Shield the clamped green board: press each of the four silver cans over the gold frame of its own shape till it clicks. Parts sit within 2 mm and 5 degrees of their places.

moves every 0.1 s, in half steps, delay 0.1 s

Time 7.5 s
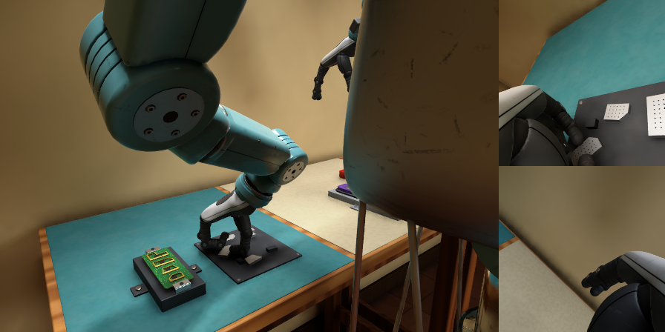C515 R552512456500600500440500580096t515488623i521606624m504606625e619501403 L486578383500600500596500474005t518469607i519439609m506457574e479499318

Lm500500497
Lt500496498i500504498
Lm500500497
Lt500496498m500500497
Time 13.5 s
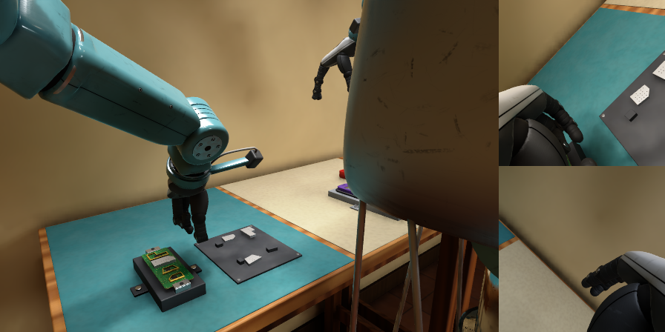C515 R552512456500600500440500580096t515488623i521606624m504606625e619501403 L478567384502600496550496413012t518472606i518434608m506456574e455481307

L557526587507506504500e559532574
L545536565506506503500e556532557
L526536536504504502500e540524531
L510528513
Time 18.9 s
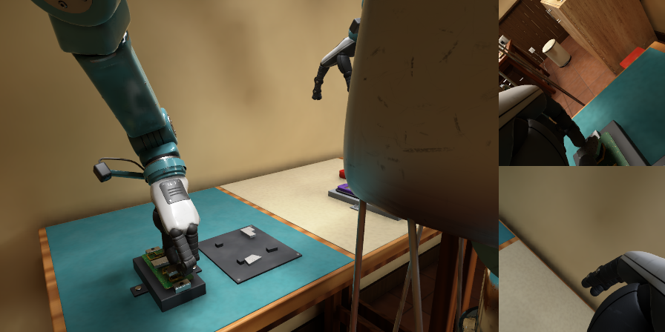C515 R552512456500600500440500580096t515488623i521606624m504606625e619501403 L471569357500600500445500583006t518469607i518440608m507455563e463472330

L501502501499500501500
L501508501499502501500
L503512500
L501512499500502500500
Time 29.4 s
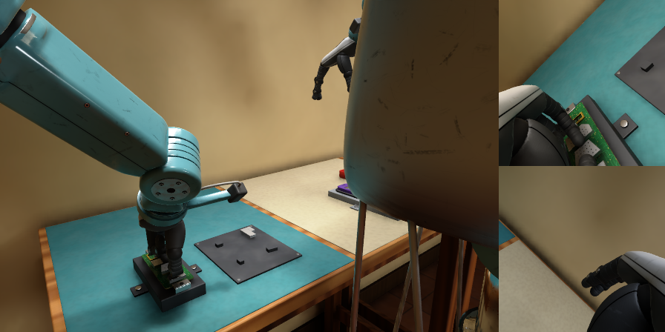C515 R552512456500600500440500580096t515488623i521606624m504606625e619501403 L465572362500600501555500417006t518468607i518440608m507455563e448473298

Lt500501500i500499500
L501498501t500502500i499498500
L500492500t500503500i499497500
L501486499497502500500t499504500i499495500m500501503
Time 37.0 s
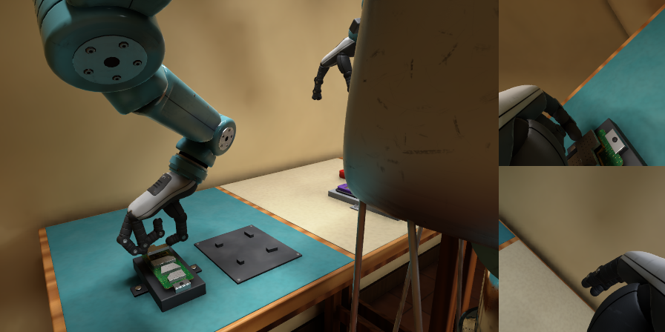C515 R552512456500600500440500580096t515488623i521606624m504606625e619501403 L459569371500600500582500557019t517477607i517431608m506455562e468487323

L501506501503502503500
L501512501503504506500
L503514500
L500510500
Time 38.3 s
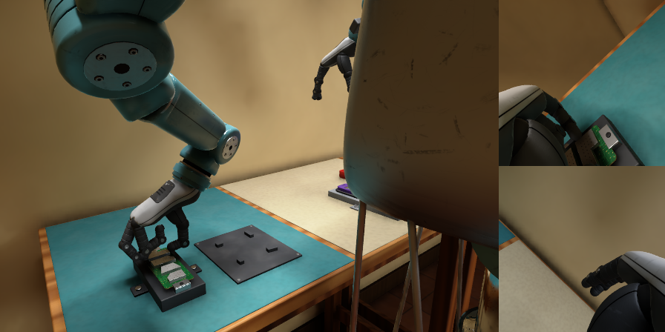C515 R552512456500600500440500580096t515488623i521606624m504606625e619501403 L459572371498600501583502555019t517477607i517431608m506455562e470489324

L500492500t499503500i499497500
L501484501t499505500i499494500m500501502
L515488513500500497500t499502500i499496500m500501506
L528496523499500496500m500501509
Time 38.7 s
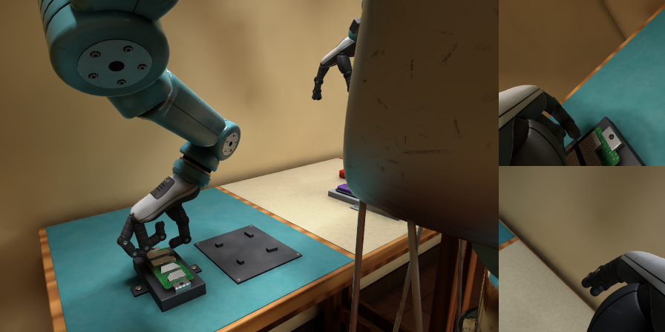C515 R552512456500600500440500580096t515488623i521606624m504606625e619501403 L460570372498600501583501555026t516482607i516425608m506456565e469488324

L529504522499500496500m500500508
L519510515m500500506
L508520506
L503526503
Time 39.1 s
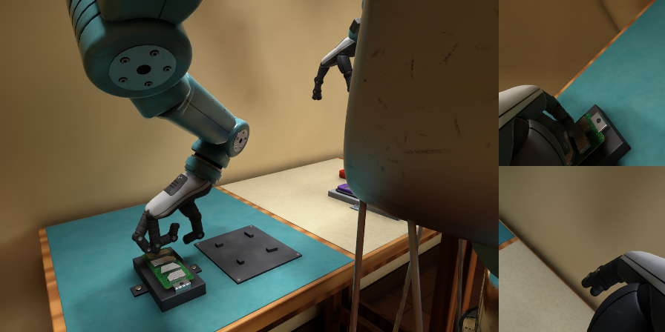C515 R552512456500600500440500580096t515488623i521606624m504606625e619501403 L464572376500600500583500555025t516481607i516425607m506457573e474489327

L500530500
L501534501
L503532503i499498504
Li499498506
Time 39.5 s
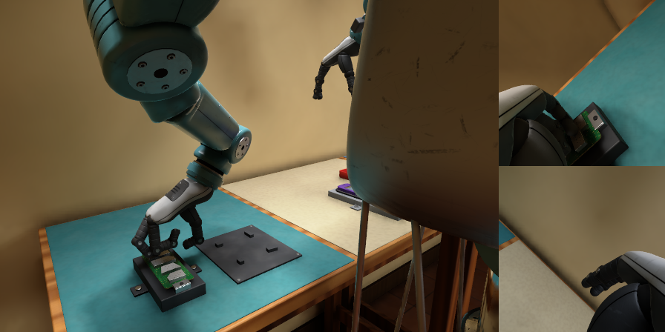C515 R553512455500600500440500580096t515488623i521606624m504606625e619501403 L464573375497600500583503556025t516481607i517426603m506457574e476490328

Li499498507
Li499498508
Li498497509
L503512503t499507504i497488513e494496500
L503488503t499511512i498480520
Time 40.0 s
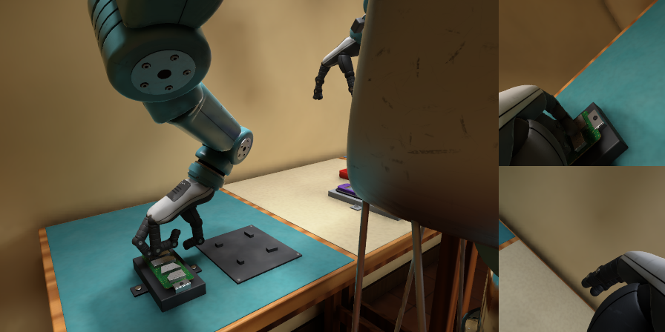C515 R553512455500600500440500580096t515488623i521606624m504606625e619501403 L464572375497600500583503556026t516482607i517425606m506457574e476489329

L503470500500508492500t499514516i499481521m500500501
L497464491500518494500t500511513i501486515
L496452479499532496500t502507507i502490506
L508424468500546497500t502502502i501501500
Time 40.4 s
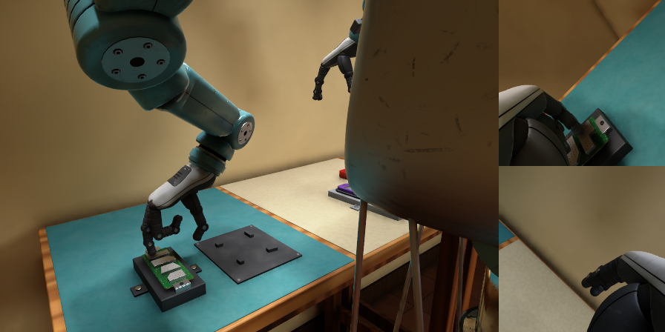C515 R552513456500600500440500580096t515488623i521606624m504606625e619501403 L465566375499600500588501548049t515496623i516408627m506457574e467485324

L517412454499554499500t501501501i499500499e421448440
L520412443500558500500t499501500i499500498e427444437
L519426447499550499500t498501500e444450443
L512446464499536499500
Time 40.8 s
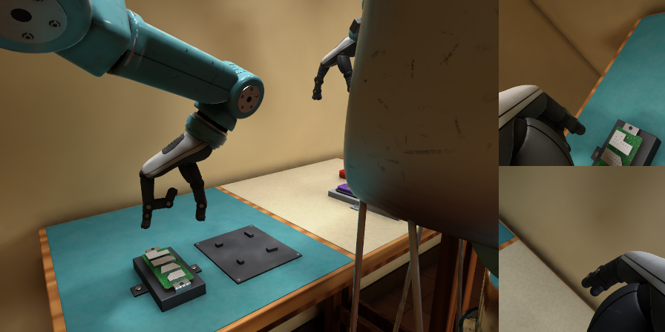C515 R552512456500600500440500580096t515488623i521606624m504606625e619501403 L469546364500600500600500508050t516498625i515410627m506457575e453475312

L506468483499520499500
L503486494
L500496500500502500500
hold
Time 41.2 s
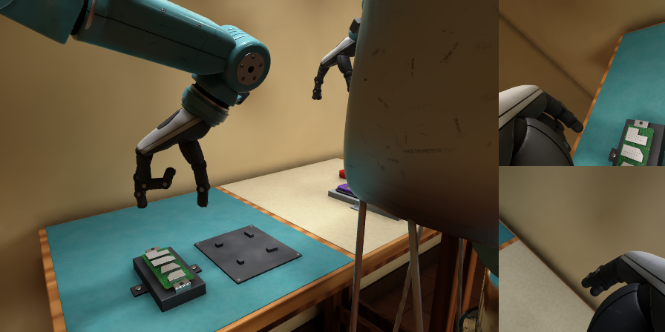C515 R552512456500600500440500580096t515488623i521606624m504606625e619501403 L469542362500600500600500498051t515498625i515408626m506457575e450472309

hold
hold
hold
hold
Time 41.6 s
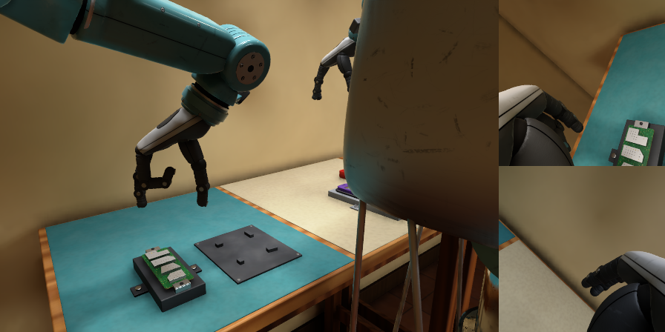C515 R552512456500600500440500580096t515488623i521606624m504606625e619501403 L469542362500600500600500498051t515498625i515408626m506457575e450472309

hold
hold
hold
hold
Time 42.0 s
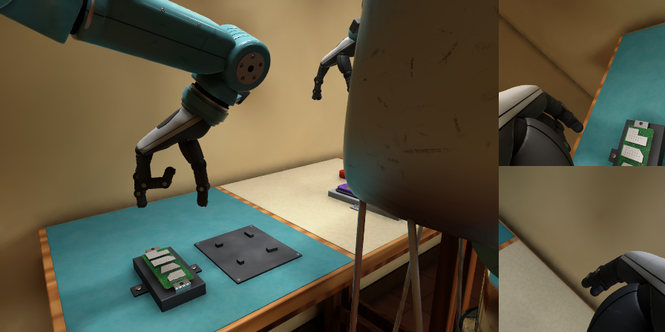C515 R552512456500600500440500580096t515488623i521606624m504606625e619501403 L469542362500600500600500498051t515498625i515408626m506457575e450472309

done
